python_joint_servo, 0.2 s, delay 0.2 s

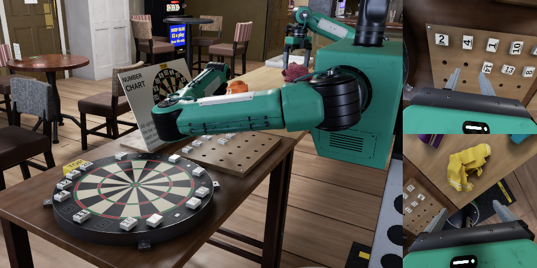R joints 103 91 -78 122 -76 111 -118, 393 -480 255, -1 0 -100, -48 -88 0, 110. L joints 77 16 -79 101 78 -100 79, 529 -18 75, 0 1 -100, -7 -100 -1, 46. Torso joints 576. Base. Camera -64 1085 545, 47 -80 -37, -86 -52 2
right.servo_j([1.806, 1.587, -1.356, 2.123, -1.330, 1.946, -2.060])
right.gripper.move(0.110)
left.servo_j([1.335, 0.281, -1.375, 1.765, 1.358, -1.742, 1.371])
left.gripper.move(0.046)
torso.move(0.576)
base.move(0.000, 0.000, 0.000)

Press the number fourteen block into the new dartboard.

right.servo_j([1.806, 1.586, -1.355, 2.124, -1.329, 1.947, -2.058])
left.servo_j([1.312, 0.161, -1.402, 1.692, 1.313, -1.719, 1.395])
